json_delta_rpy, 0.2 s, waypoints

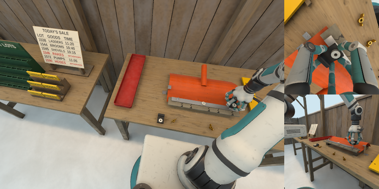R 503 -287 111, 0 0 -100, 0 100 0, 41, tips 0 -33 146, 37 -12 146, 15 22 146, -15 22 145, -35 -11 146. Base. Camera 10 199 833, 52 10 -85, 20 -98 0

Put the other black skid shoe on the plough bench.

{"arm": {"position": {"x": 0.9, "y": -0.1, "z": 7.1}, "rotation": {"roll": 0.1, "pitch": 0.1, "yaw": 0.0}, "grip": 0.17, "thumb": {"thumb_x": 0.0, "thumb_y": 12.7, "thumb_z": -4.6}, "index": {"index_x": -17.0, "index_y": 4.2, "index_z": -6.0}, "middle": {"middle_x": -8.2, "middle_y": -13.5, "middle_z": -7.4}, "ring": {"ring_x": 6.0, "ring_y": -13.0, "ring_z": -6.0}, "little": {"little_x": 16.6, "little_y": 5.1, "little_z": -6.4}}, "base": {"forward": -0.2, "left": -0.1, "turn_left": 0.0}}
